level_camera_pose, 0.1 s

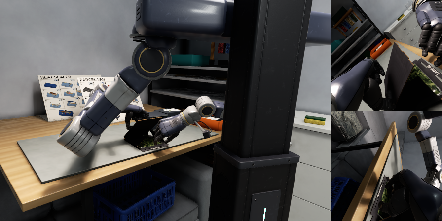R -5 320 905, -36 76 54, -84 -2 -54, 23, tips 15 21 124, 15 73 125, 7 44 74, -10 41 66, -21 39 60. L -110 286 1004, 26 94 21, -77 33 -55, 26, tips 17 -19 106, 16 -75 108, 6 -43 74, -10 -40 66, -21 -39 60. Base. Camera 363, 1 20 98, 100 -4 0
R499580476464576554416498446023t500500500i500500500m500500500r500500500l500500500 L473572501526594521423533445026t500500500i500500500m500500500r500500500l500500500 B500500500

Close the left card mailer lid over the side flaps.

Rr500499500 L473572501526594521424533445026t501502499
